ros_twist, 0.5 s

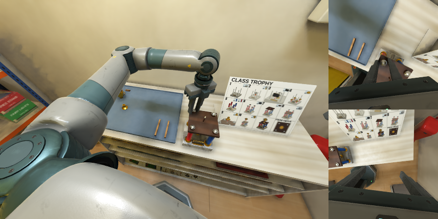R 527 -373 355, 0 0 -100, 0 -100 0, 128. L 532 75 169, 0 0 -100, 77 -64 0, 34. Head 28 49. Camera 125 35 609, 58 31 -75, 47 -88 0

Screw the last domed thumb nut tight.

right_twist: {linear: {x: 0.000, y: 0.000, z: 0.000}, angular: {x: 0.00, y: 0.00, z: 0.00}}
right_gripper: {position: 0.128}
left_twist: {linear: {x: -0.001, y: 0.000, z: 0.000}, angular: {x: -0.01, y: 0.00, z: 2.06}}
left_gripper: {position: 0.034}
head: {pan: 0.00, tilt: 0.00}
